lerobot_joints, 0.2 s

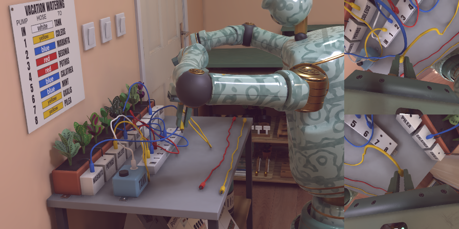R joints 118 46 -94 113 118 -110 -131, 545 -216 156, 29 -10 -95, 76 -58 29, 12. L joints 115 38 -88 120 125 -113 -124, 484 131 155, 21 2 -98, -87 -45 -20, 12. Torso joints 195. Base. Camera 106 1557 632, 26 -92 -29, -96 -26 -6
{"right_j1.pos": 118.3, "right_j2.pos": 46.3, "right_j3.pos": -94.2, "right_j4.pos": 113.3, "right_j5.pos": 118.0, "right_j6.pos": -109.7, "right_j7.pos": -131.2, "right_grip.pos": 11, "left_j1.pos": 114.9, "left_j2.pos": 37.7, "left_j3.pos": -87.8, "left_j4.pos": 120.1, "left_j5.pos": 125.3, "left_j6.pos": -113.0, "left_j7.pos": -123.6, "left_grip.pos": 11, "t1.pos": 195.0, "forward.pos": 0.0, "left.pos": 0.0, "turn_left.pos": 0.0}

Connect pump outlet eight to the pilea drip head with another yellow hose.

{"right_j1.pos": 114.6, "right_j2.pos": 46.6, "right_j3.pos": -90.2, "right_j4.pos": 112.4, "right_j5.pos": 108.2, "right_j6.pos": -100.9, "right_j7.pos": -126.5, "right_grip.pos": 0, "left_j1.pos": 111.1, "left_j2.pos": 34.8, "left_j3.pos": -83.6, "left_j4.pos": 120.2, "left_j5.pos": 114.5, "left_j6.pos": -105.1, "left_j7.pos": -117.9, "left_grip.pos": 0, "t1.pos": 194.9, "forward.pos": 0.0, "left.pos": 0.0, "turn_left.pos": 0.0}
